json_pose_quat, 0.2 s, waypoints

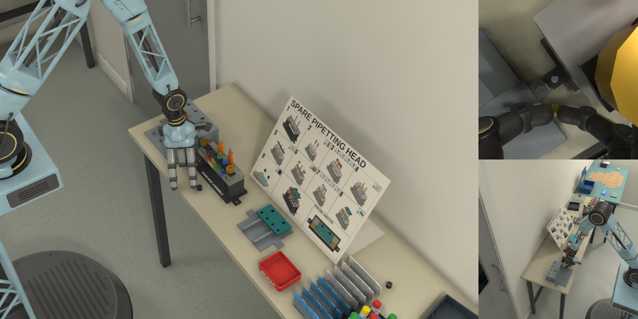R 583 -91 15, 11 -8 -99, -61 -80 0, 3, tips 0 -18 157, 30 111 168, 0 8 160, -30 115 165. Base. Camera -86 -1351 1509, 39 57 -72, 82 -57 0
{"arm": {"position": [0.583, -0.091, 0.015], "rotation": [0.023, 0.945, -0.319, 0.065], "gripper": 0.003, "thumb": [0.000, -0.018, 0.157], "index": [0.030, 0.111, 0.168], "middle": [0.000, 0.008, 0.160], "ring": [-0.030, 0.115, 0.165]}, "base": [0.000, 0.000, 0.000]}

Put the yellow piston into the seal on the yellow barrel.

{"arm": {"gripper": 0.000, "thumb": [0.000, -0.013, 0.155], "index": [0.030, 0.109, 0.169], "middle": [0.000, 0.001, 0.155], "ring": [-0.030, 0.107, 0.170]}}
